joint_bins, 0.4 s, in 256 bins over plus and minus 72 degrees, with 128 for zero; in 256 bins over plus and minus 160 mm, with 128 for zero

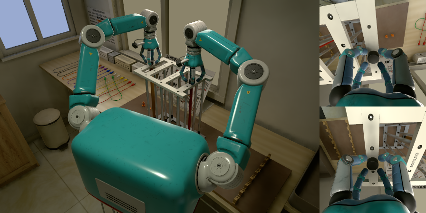R joints 122 31 -74 70 -59 104 -135, 420 -17 432, -1 0 -100, 90 43 -1, 37, tips 0 -26 123, 25 0 123, 0 25 123, -25 0 123. L joints 138 50 -126 68 -38 91 137, 504 242 431, -1 1 -100, -33 94 2, 38, tips 0 26 123, 25 0 123, 0 -26 123, -26 0 123. Torso joints 444. Base. Camera -402 -321 946, 69 40 -61, 48 -88 -3

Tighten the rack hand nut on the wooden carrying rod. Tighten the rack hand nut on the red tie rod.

126 128 132 129 125 129 106 43 128 132 128 123 128 127 128 122 128 133 128 127 129 127 124 128 131 127 150 18 128 120 126 120 128 126 128 137 126 136 128 127 128 128 128 128
